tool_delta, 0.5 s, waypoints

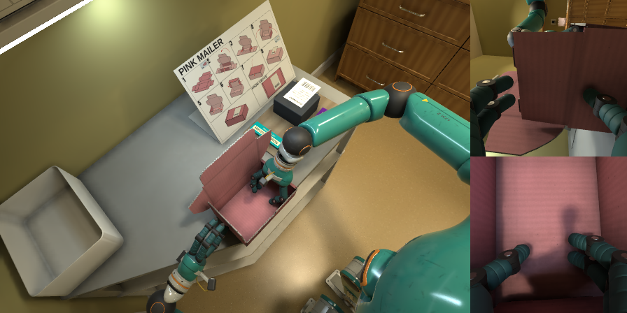R 14 769 269, -35 90 -26, -71 -8 70, 43, tips 0 -31 145, 12 30 147, -12 30 147. L -111 692 148, 63 -11 77, 7 99 9, 79, tips 0 49 146, 12 -48 147, -12 -47 147. Base. Camera 792, -9 88 46, 99 10 0

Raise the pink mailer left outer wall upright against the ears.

R493497512503500501511t500495501i500500500m500512503 L499521503495500500476t500489500i500515500m500515500 B500500500
